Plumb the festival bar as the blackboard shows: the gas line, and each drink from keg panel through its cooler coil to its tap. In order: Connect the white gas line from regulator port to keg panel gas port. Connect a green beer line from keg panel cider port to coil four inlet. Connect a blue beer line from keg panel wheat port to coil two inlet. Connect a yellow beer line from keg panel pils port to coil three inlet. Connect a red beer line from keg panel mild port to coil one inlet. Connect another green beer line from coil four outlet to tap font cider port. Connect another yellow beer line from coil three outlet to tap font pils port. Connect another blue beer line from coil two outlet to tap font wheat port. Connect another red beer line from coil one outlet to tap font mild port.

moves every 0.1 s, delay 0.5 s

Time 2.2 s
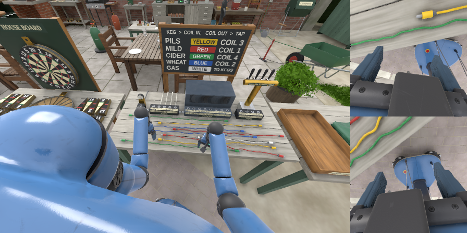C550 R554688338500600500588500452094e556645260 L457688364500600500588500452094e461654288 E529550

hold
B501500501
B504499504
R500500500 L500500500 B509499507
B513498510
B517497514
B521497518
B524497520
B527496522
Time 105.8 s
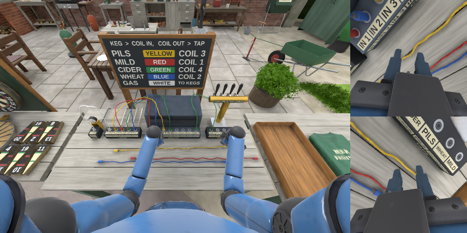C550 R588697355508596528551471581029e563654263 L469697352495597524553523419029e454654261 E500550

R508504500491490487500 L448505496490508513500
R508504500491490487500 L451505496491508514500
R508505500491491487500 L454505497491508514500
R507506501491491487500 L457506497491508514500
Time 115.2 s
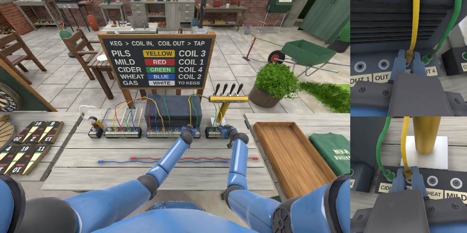C550 R586695384479560577596500526015e568653266 L531695384521560577597500475015e473647275 E500550

R499503501501500501500 L500504499501500500500
R499505501 L500506500
R500507501 L500507500
R500509500 L500508500
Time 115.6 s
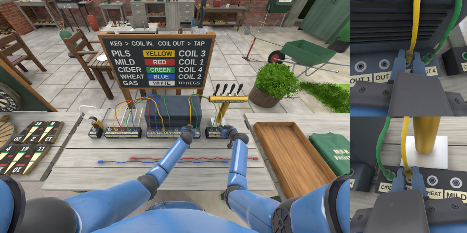C550 R586695384479560577596500526015e567653265 L531695384520561577597500475015e473647274 E500550

R500509500 L500510500
R500513500 L500513500
R500518500 L500519500
R500521500 L500520501
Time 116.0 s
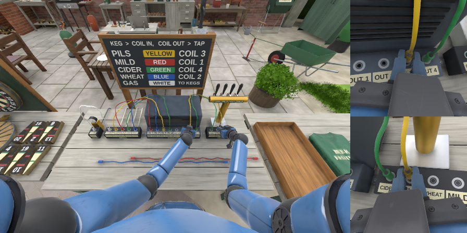C550 R586698385479559578596500526015e568653266 L531697384520560577597500475015e473647275 E500550

R500524500 L500524500
R500523500 L500524501
L500522500
R500517501 L500517500
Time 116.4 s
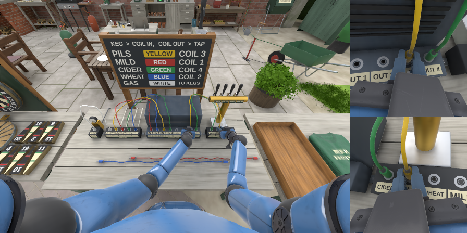C550 R587701386479558579597500526015e569653268 L532700385521558579597500475015e475647277 E500550

R500510501 L500510500
R500504501 L500504500
R500500501 L500500500
R500498501 L500499500
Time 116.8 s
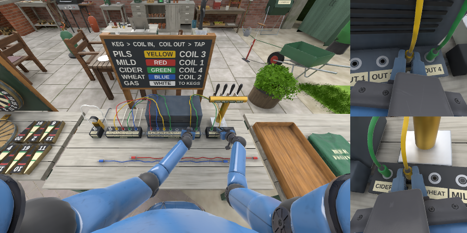C550 R587702387479556580597500526015e570653270 L532702387521556580597500475015e476646280 E500550

hold
L501498500
hold
hold
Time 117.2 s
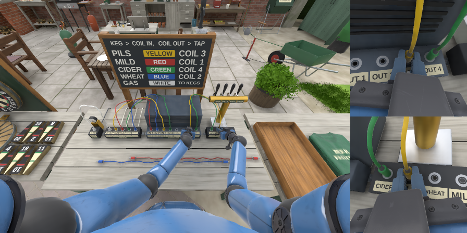C550 R586701384479559578596500526015e568653266 L531701384520559578597500475015e474647275 E500550

R501498500500500500514 L501498500500500499514
hold
hold
hold
hold
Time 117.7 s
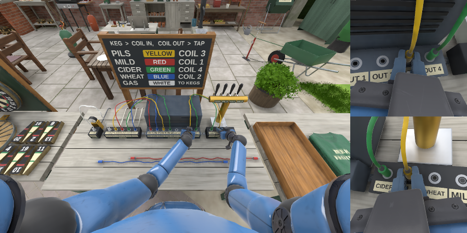C550 R586701384479560577596500526014e568653266 L531701384520560577597500475015e474647275 E500550

hold
R501499493 L497499493
R503495482 L493496482
R505493472498498498500 L488493472498502503500
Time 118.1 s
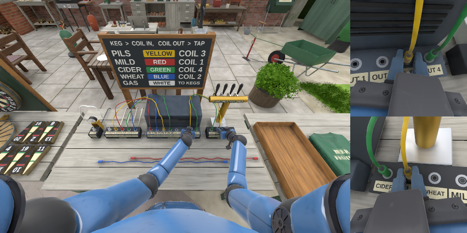C550 R586701385479560577596500526026e568653267 L531701384521560577597499475029e474647275 E500550

R506492467495495493500 L481492467495505507500
R504493468493492489500 L475493468493508510500
R502495471491491488500 L470496472491509512500
R500497474490490488500 L466498475490510513500
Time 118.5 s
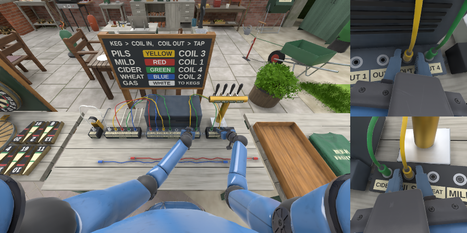C550 R587700381479560577596500526029e567654263 L530700380521560577597499475029e471649271 E500550

R499499476490490487500 L461499476490510513500
R498500477490490487500 L457499476490510513500
R496499477489490487500 L452499477490510514500
R495499477490490487500 L449500478490510514500
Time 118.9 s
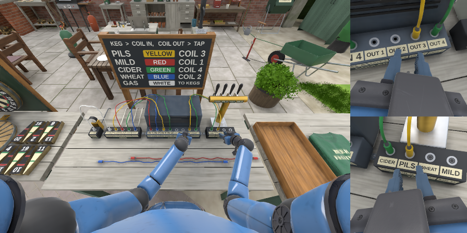C550 R589697368480570569593490537029e564655257 L520697367519570569593509464029e463654262 E500550

R495500478490490487500 L447500479490509513500
R496501480490491488500 L445501480490509513500
R496501481491491488500 L445502481490509513500
R495502482491491488500 L445502482490509512500
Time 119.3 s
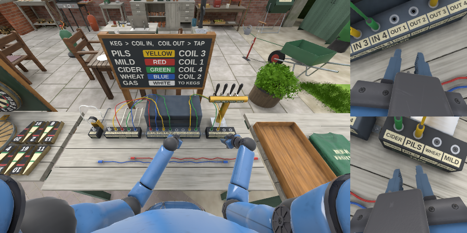C550 R588696356486583554583480553029e562656253 L501696356514583554583520448029e456655254 E500550

R494501483491491489500 L444502483490508512500
R494501484491491489500 L443502484491508513500
R495502484491491488500 L443502485491509513500
R495503484491491488500 L443503485491509512500
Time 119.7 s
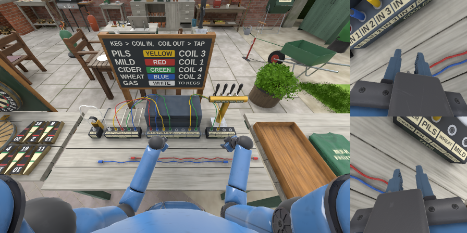C550 R586696347496591540569473567029e561656250 L478696347504592540570526433029e452656248 E500550

R495503486491492489500 L443503485491508512500
R495503487491492489500 L443504486491508513500
R495503487491491488500 L442504487490509513500
R495504487491490488500 L442504489490509513500
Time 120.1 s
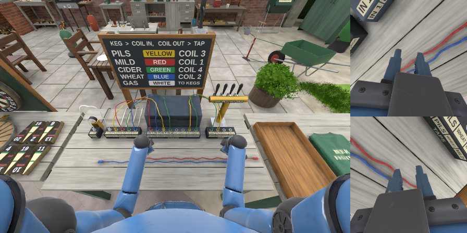C550 R584697340509596528554472580029e559656248 L453697339492596527555527421029e450656246 E500550

R495505488490490488500 L442504489490509514500
R496505489490491487500 L444505489490510514500
R496506491490491487500 L447506491490510514500
R497507492490490487500 L451507493490510514500
